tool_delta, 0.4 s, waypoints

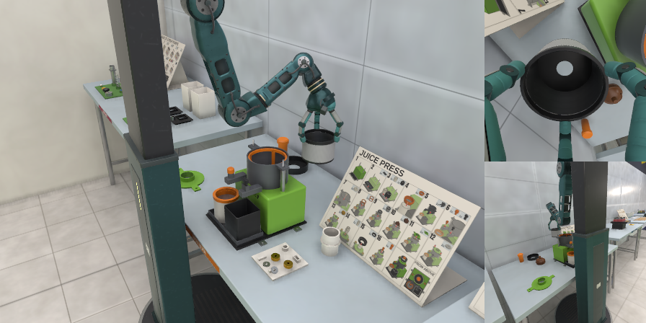R 246 575 1282, 1 100 0, -84 1 55, 109, tips 0 -63 153, 53 31 153, -54 31 153. Base. Camera 860, -1 46 89, 100 2 0

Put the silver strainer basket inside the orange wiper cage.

R538544433499500476485t500509500i487493500m512493500 B500500500
